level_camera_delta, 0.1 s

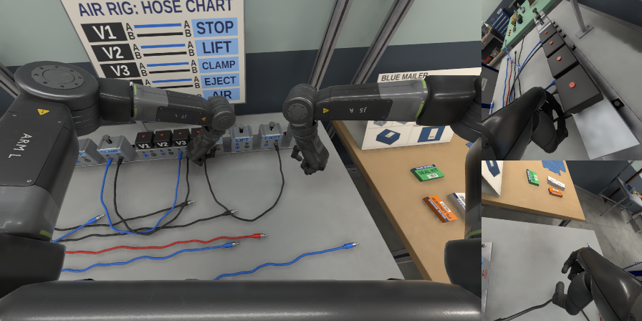R 194 476 323, -18 98 12, 81 21 -54, 9, tips 18 30 106, 18 64 108, 7 43 74, -10 40 66, -21 39 60. L -126 535 384, 17 99 3, 96 -17 21, 0, tips 16 -39 106, 19 -54 108, 7 -45 62, -10 -43 56, -22 -42 50. Base. Head 0 54. Camera 1426, 0 82 58, 100 0 0

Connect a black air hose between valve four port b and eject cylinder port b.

R500501502500500500501t500500500i500500500m500500500r500500500l501500499 L499499508500500500501t504478484i505521484m500500500r500500500l500500500 B500500500 E499500
